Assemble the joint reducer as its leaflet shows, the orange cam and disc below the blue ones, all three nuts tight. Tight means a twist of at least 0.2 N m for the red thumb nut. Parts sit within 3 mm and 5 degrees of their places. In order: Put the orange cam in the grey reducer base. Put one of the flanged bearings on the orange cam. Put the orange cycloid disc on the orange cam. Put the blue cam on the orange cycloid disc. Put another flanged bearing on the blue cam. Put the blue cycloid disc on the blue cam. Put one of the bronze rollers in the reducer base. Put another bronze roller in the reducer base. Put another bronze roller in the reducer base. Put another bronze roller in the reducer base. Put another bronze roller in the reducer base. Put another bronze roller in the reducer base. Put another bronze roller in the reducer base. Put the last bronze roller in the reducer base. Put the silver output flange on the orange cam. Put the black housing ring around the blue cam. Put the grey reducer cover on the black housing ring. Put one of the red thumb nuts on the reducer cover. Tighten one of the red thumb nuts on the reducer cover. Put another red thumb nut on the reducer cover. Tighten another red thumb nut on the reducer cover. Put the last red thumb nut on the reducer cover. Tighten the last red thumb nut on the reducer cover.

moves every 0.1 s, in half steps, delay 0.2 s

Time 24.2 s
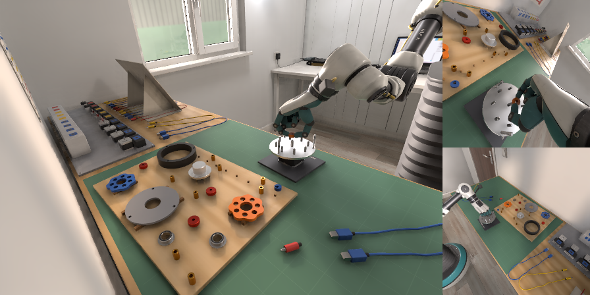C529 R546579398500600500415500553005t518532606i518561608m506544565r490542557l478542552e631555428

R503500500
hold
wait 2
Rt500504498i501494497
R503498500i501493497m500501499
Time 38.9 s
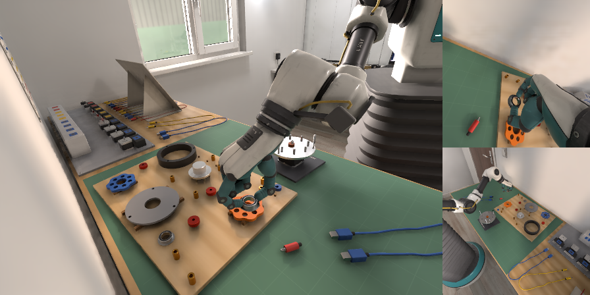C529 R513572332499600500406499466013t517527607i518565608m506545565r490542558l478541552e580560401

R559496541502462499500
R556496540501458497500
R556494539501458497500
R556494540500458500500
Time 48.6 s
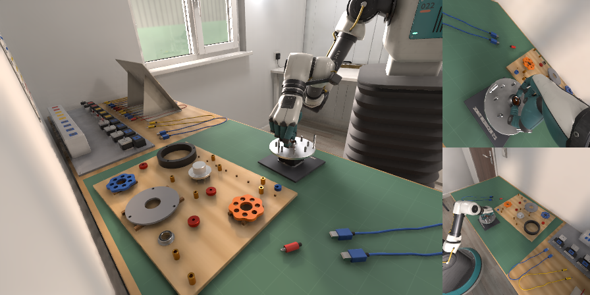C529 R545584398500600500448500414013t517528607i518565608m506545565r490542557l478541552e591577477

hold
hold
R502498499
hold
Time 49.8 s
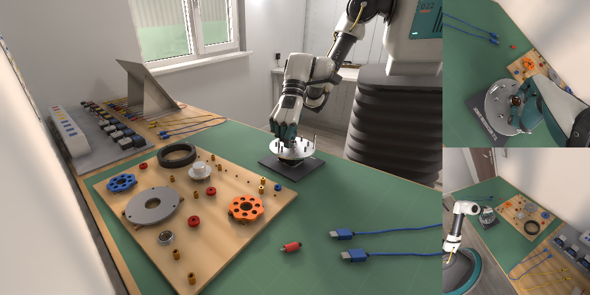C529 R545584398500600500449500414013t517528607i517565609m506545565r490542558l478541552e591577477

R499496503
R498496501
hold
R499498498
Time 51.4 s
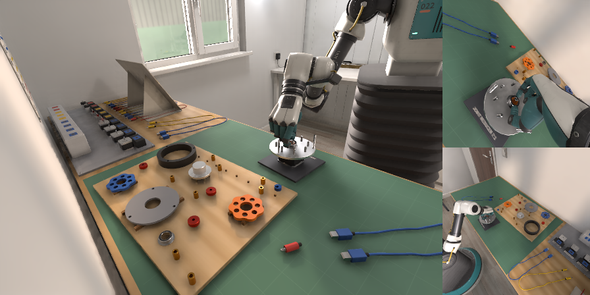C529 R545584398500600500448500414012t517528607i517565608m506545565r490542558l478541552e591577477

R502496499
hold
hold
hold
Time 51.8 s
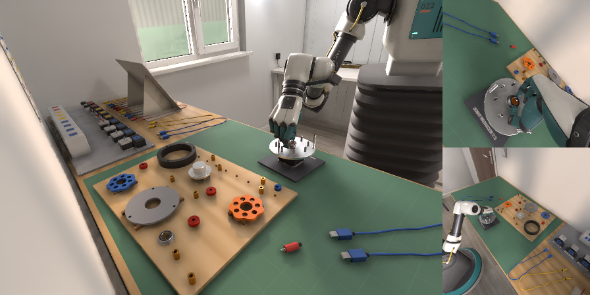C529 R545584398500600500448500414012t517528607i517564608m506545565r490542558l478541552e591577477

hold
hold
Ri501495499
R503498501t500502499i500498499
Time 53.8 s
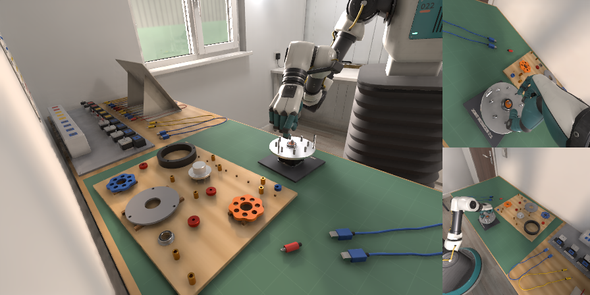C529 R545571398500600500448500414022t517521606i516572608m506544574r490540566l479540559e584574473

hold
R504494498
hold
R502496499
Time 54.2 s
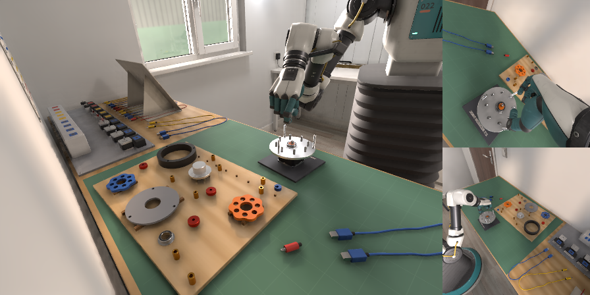C529 R545565398500600500448500414022t517521606i516572608m506544574r490540566l479539559e582572471

hold
Rt501497506i499505507
Rt501488515i498516515
Rt500476517i499527515
Rt500472511i500526508
hold
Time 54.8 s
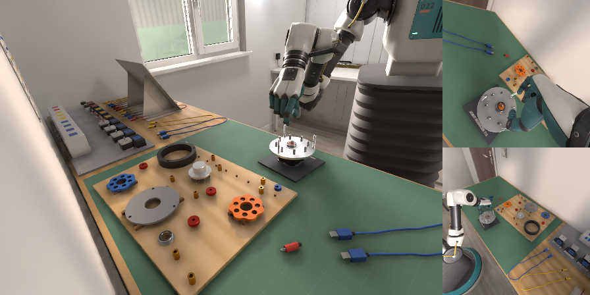C529 R545565398500600500448500414035t518514617i515584620m506544574r490540566l479539559e581572471

Rt498490499i501506499
Rt497496499i500502500
Rt498498499
Rt499502501i500496502
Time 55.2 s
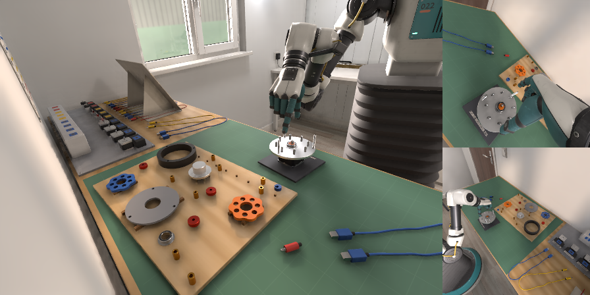C529 R545565398500600500448500414070t517490624i515605624m506544574r490540566l479539559e581572471

R494496489500502500500
R483496473500506500500
R469496456501510502500
R460496440501512502500
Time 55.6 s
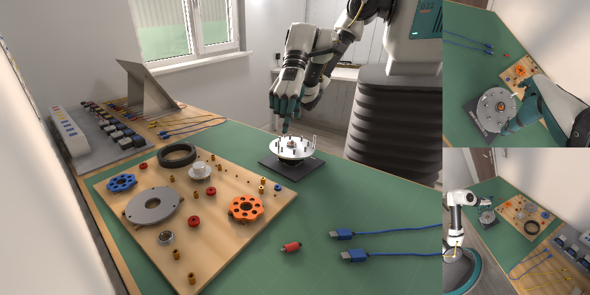C529 R544565397500600500448500415067t515491624i515602625m506544574r490540566l479539559e582572467

R452498429501516502500
R444500419498518501500
R439504415498520501500
R439510417499520503500
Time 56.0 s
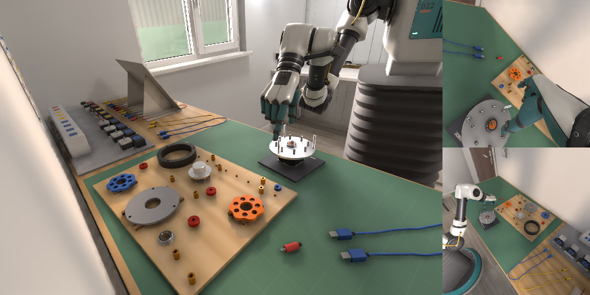C529 R533565382501600500438501421067t515491624i515602625m506544574r490540566l479539559e585568448

R440516419499522503500
R440522421499520503500
R446524427499518503500
R453526435499518503500
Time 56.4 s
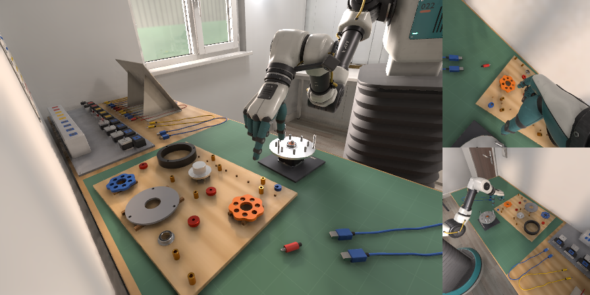C529 R520569365501600500428501431067t515491624i515602625m506544574r490540566l479539559e584559433

R459524443499516503500
R467520452499514503500
R474516462499510503500
R480512472496508502500
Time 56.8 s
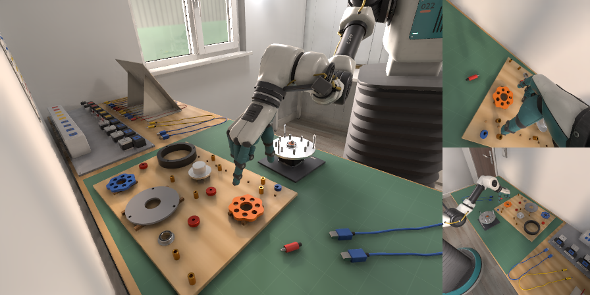C529 R512574353501600501422501438067t515491624i515602625m506544574r490540566l479539559e583548423

R486506483496506502500
hold
R502498499
hold
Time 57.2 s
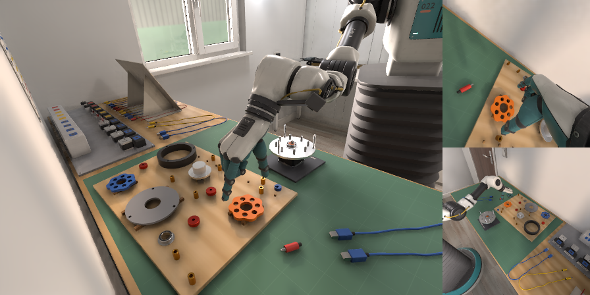C529 R508577348500600500418500442067t515491624i515602625m506544574r490540566l479539559e582543419

hold
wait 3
R502496504
hold
hold
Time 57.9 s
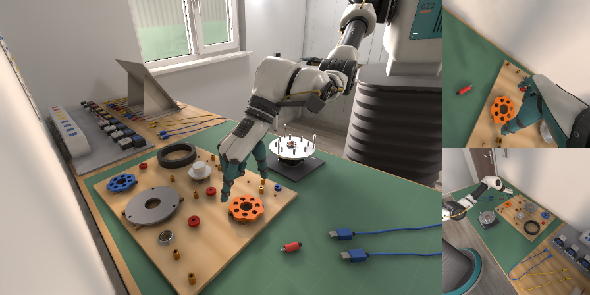C529 R508577348500600500418500442067t515491624i515602625m506544574r490540566l479539559e582543419

hold
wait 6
R505516502
R506538503
R507550505
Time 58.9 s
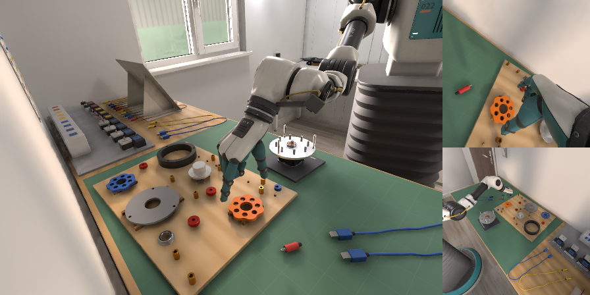C529 R508578348500600499418500442067t515491624i515602625m506544574r490540566l479539559e582544420

R506542503501500502500
R505536502
R505530502
R503522501
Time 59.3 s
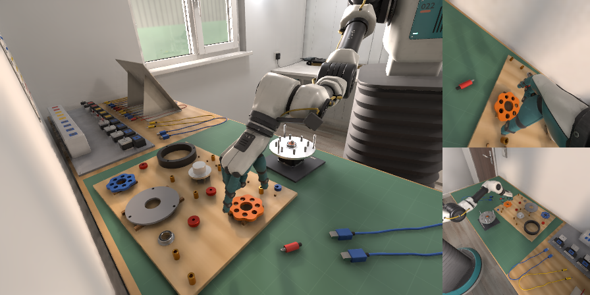C529 R508588349500600500418500442067t515491624i515602625m506544574r490540566l479539559e583547421

R503516501
hold
hold
R503496501
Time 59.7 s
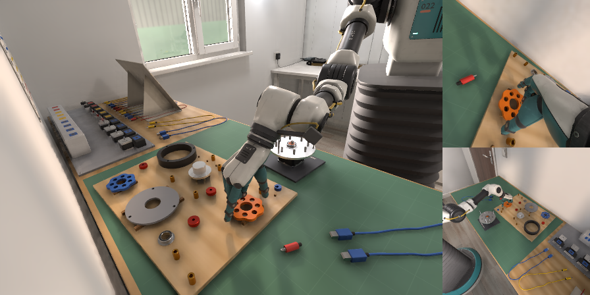C529 R508593349500600500418500442067t515491624i515602625m506544574r490540566l479539559e584547421

hold
hold
Rt500506500i500493500
hold
Rt500506500i500494500
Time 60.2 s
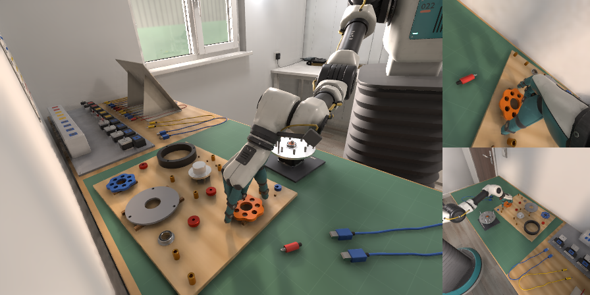C529 R508593349499600500418500442061t515495624i515597625m506544574r490540566l479539559e584547421

Rt500505500i500494500
Rt500506500i500493500
Rt500506500
Rt500502500i500498500
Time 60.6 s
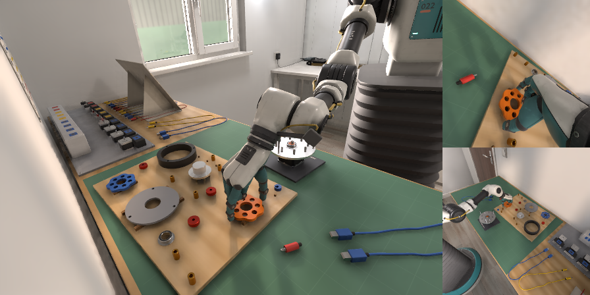C529 R508593349499600500418500442052t515500624i516591625m506544574r490540566l479539559e584547421

Rt500507501i500493501m500500499r500500499
Rt500513501i500487501m500500497r500500497l501500497
Rt500516500i500483500
Ri501484500m500500497r500500497
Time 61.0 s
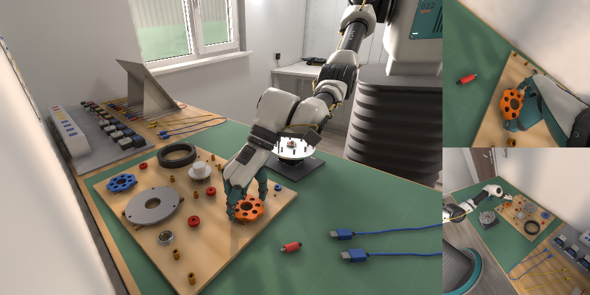C529 R508593349499600500418500442050t515501624i515589625m506544573r490540565l479539559e584547421

Rm500500497r500500497l501500497
R503486501m500500497
R503470501m500500497r499500497
R503450501m500500497r499500497l500500498
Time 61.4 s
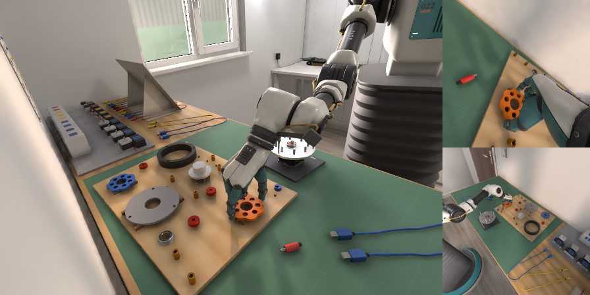C529 R508592349500600500418500442050t515502624i515589626m506544569r491540561l480539555e584547421

R504432503500498500500
R513420511500494500500t501515501m500500497r500501497l500501498
R525416529500488500500
R540428549502484499500
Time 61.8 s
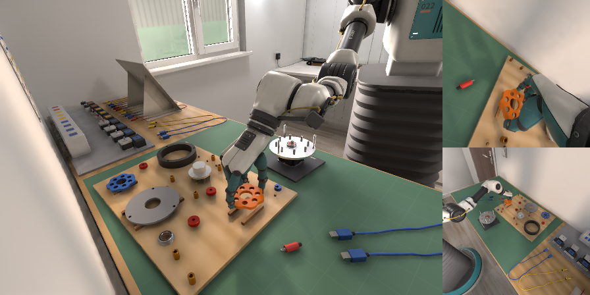C529 R509580349499600500419499441050t515502624i515589626m506544566r490540559l479539553e583547421

R553444567502482499500m500501498r500501499l500501499
R563462577502482499500
R569474583501482497500
R571478587501482497500t501516500r500501499l500501499
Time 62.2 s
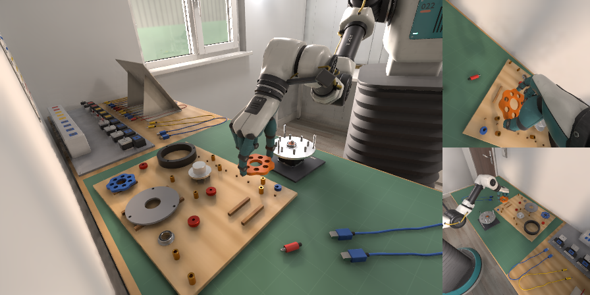C529 R518568361499600500427499432050t515502625i515589626m506545563r490541557l479541551e585557430

R572482588502482499500
R572486588502482499500
R571490587502482499500
R566494582501482497500
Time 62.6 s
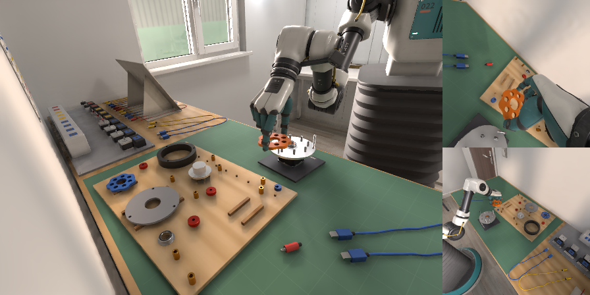C529 R532565379499600500436499423050t515502625i515589626m506545563r490542556l478542550e587568445

R562504575501482497500
R551518563501486497500
R536534540501490497500
R521544521502492499500
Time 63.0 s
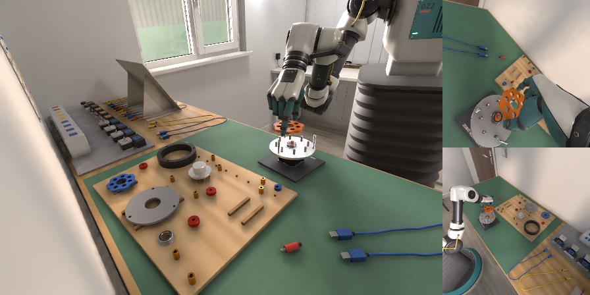C529 R544566395499600500445499416050t515502625i515589626m506545563r490542556l478542550e586574464

R509540509
R504530503
R502514499
hold
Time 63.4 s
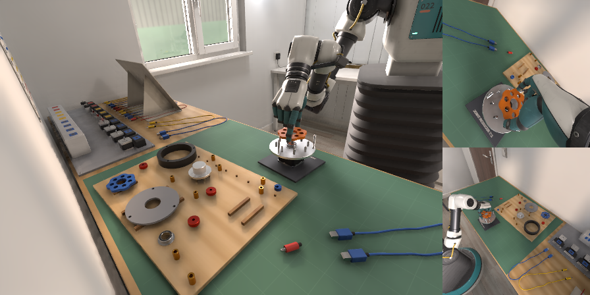C529 R546574398499600500448500414050t515502625i515589626m506545563r490542556l478542550e589576472

hold
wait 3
R504498498
hold
hold
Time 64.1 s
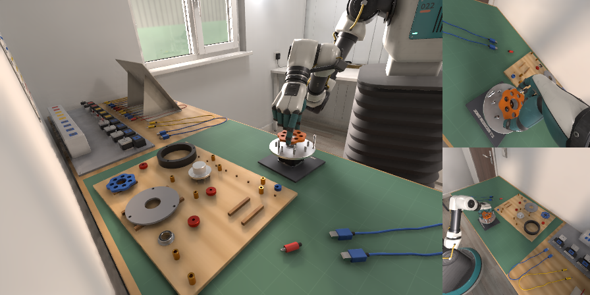C529 R546575397500600500448500414050t515502625i515589626m506545563r490542556l478542550e589576472

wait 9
Rt502515500r499501500
hold
hold
R502504499500502500500
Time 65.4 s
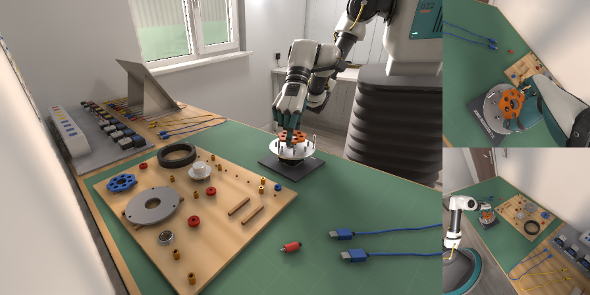C529 R547575397500600500448500414050t516502624i515589626m506545563r490543556l478542550e590576472

R502514499
R502516499499502498500
R502512499
hold
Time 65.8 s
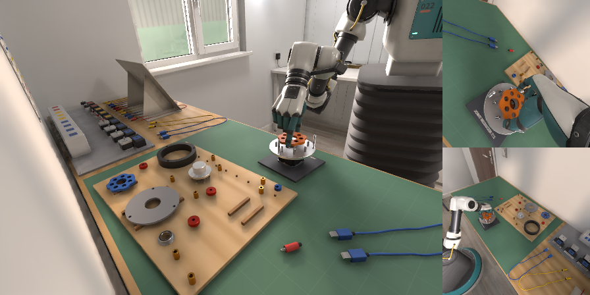C529 R546578397500600500447500415050t516502624i515589626m506545563r490543556l478542550e591577473

hold
hold
R504498500
R503500501
R502502499
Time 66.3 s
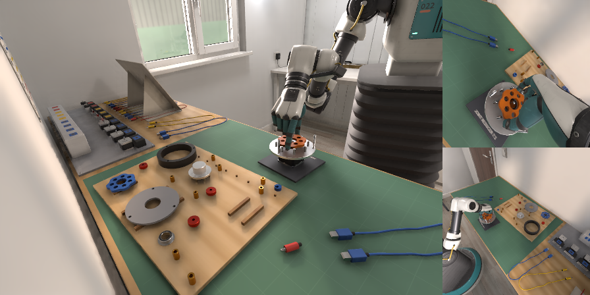C529 R546579397500600500447500415050t516502624i515589626m506545563r490543556l478542550e591577473

R502502499
R504502498t500516500
R503502501
R503502501
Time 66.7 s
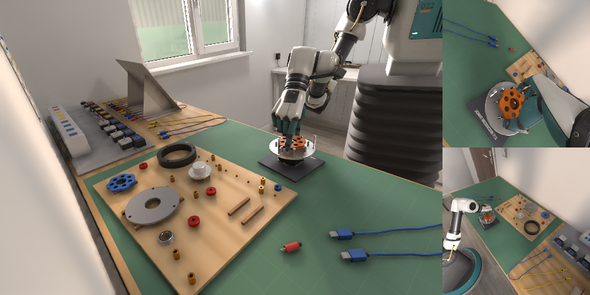C529 R546580397500600500447500415050t516502624i515589626m506545563r490543556l478542550e592577474

R503502501
hold
R502500499
R502498499
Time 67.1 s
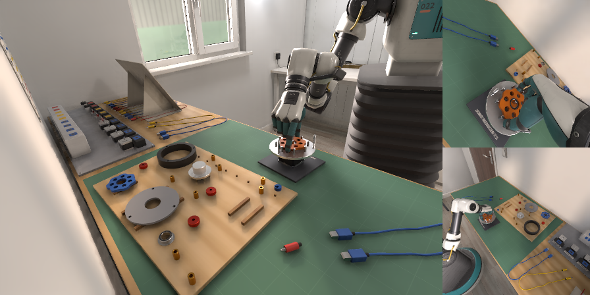C529 R546581397500600500447500415050t516502624i515589626m506545563r490543556l478542550e592578474

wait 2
Rt500508500i500492500
Rt501500500i500499500
Rt500498500i500502500
Rt500496500i500504500
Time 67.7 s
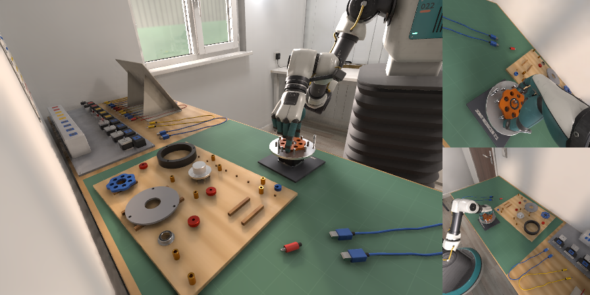C529 R546581397500600500447500415052t516501624i515590625m506545563r490543556l478542550e592578474

Rt499492500i500509500m500499503r500499502l500499501
Ri500509500m500500506r500500504l501498505
Rt500496500m500500506r500499504l500499504
Rm500500506l501498504
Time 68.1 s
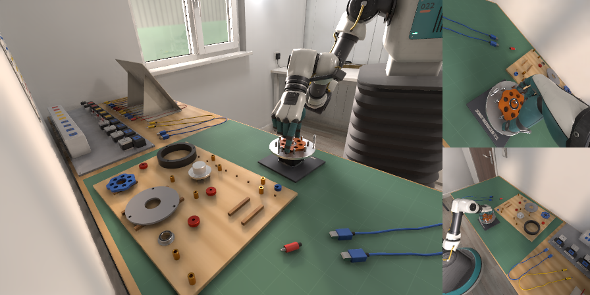C529 R546581397500600500447500415065t515493624i515600625m506544567r490542559l478540553e592578474

Rt500501500m500499505r500497504l500499504
Rm500499504l501499504
R502488499r500499504l500501503
R502472499l501500502
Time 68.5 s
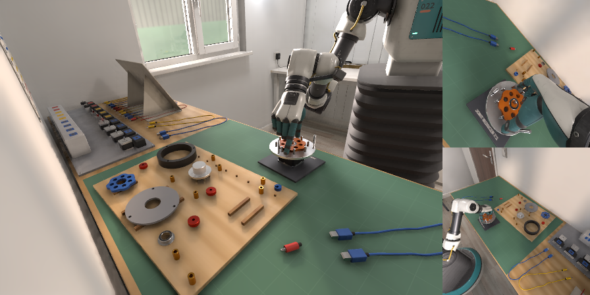C529 R546581397500600500447500415064t515493624i515600625m506543573r490540563l479539558e592578474

R502456499m500500501
R504444500r500500501
R504438500
R502440499
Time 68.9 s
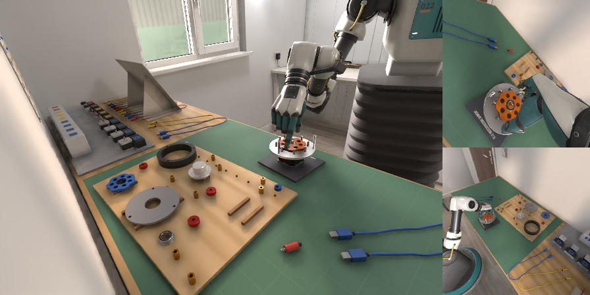C529 R546572397500600500447500415064t515493624i515600625m506543574r490540565l479539560e589576471

R502456499
R503476501
hold
hold
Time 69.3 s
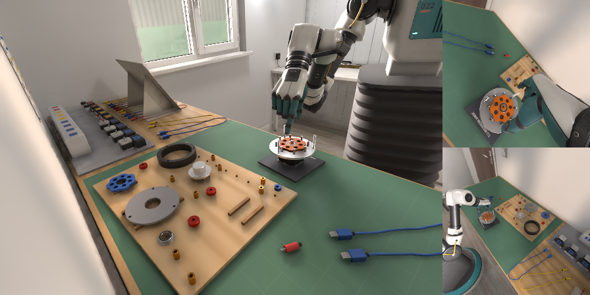C529 R546565397500600500447500415064t515493624i515600625m506543574r490540566l479539560e584573467

hold
hold
Rt500499500i500501500
Rt500497499i500503499
Rt500495499i500505498
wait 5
R496502484500486500500t500511501i500489500
R488506470500470500500
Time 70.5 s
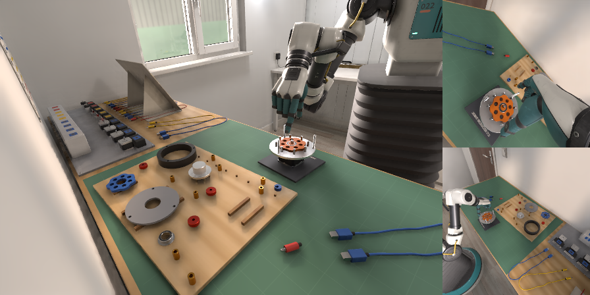C529 R546565397500600500447500415069t515488623i515601625m506543574r490540566l479539560e584573468

R482508464500464500500t500513500i500490499
R481510465498462501500t500510496i500490488
R482510464498462501500t500512489i501488482
R483508466498462501500t501512483i501490484
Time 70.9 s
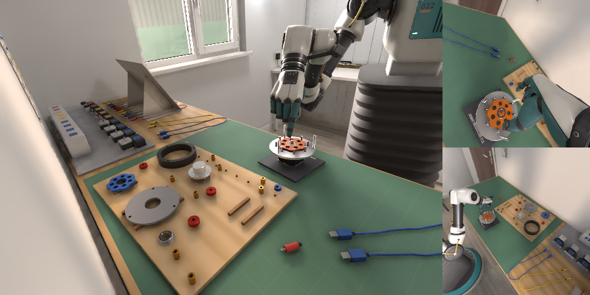C529 R544567392501600501465501406050t515501624i515589625m506543574r490540566l479539560e579570467

R485508465498460501500t501510486i501491492
R483510466498462501500t501512492i501491499
R482510464500462500500t501510497i501495500
R483510466500462500500t500505499i500496500
